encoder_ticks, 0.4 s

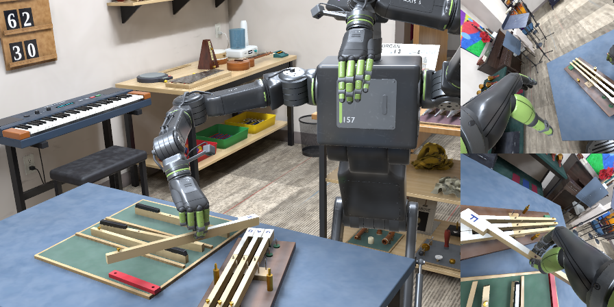R joints 74 63 -77 80 105 -58 -39, 538 -349 919, -2 -2 -100, 66 75 -3, 8, tips 15 33 125, 20 56 126, 4 55 124, -10 41 66, -21 39 60. L joints 129 17 -83 95 93 -97 78, 427 -4 1251, 0 0 -100, -100 0 0, 96, tips 15 12 123, 21 -106 124, 4 -106 125, -13 -107 122, -28 -104 102. Torso joints 415. Base. Camera 1752 185 1556, -89 -32 -32, -32 94 -5
2890,2768,1173,2958,3238,1385,1606,8,15,33,125,20,56,126,4,55,124,-10,41,66,-21,39,60,3517,2244,1099,3129,3102,945,2937,96,15,12,123,21,-106,124,4,-106,125,-13,-107,122,-28,-104,102,415,0,0,2048

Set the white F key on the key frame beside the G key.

2889,2640,1201,2913,3285,1267,1411,0,15,45,121,20,49,124,4,49,121,-10,41,67,-21,39,60,3517,2243,1099,3130,3102,945,2938,96,15,12,123,21,-106,124,4,-106,125,-13,-107,122,-28,-104,102,416,0,0,2048
